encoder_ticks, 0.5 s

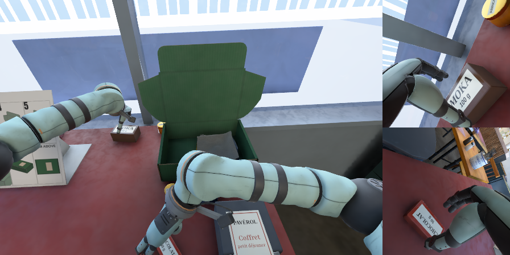R joints 84 26 -64 107 115 -79 -24, 348 108 848, 12 12 -98, -71 70 -1, 60, tips 13 3 105, 18 76 106, 3 75 105. L joints 88 60 -71 66 76 -72 49, 723 373 870, -1 34 -94, -100 -2 1, 78, tips 13 7 104, 18 -82 106, 4 -86 105. Torso joints 154. Base. Head 8 24. Camera 218 14 1277, 78 13 -62, 13 -99 -3
3007,2338,1318,3266,3361,1154,1775,60,13,3,105,18,76,106,3,75,105,3045,2734,1245,2794,2918,1231,2601,78,13,7,104,18,-82,106,4,-86,105,154,0,0,2048,2139,2321

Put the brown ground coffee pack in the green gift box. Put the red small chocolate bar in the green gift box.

2974,2328,1306,3256,3327,1168,1752,60,13,3,105,18,76,106,3,76,106,3016,2721,1240,2785,2880,1266,2615,79,13,7,104,18,-85,105,4,-86,105,154,0,0,2048,2138,2322
